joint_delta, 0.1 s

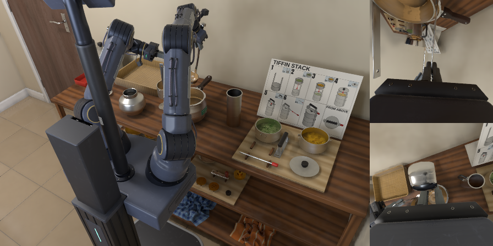R joints -46 40 -25 66 -13 56 42, 606 11 395, 50 8 -86, -17 -97 -19, 15. L joints -18 51 -61 82 93 97 54, 590 174 311, 32 -89 -31, 94 34 0, 3. Torso joints 586. Base. Camera -536 -653 1012, 64 44 -63, 52 -85 -7

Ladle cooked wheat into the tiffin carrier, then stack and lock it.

R500499500500500500500485 L501500500499500502504498 B500500500
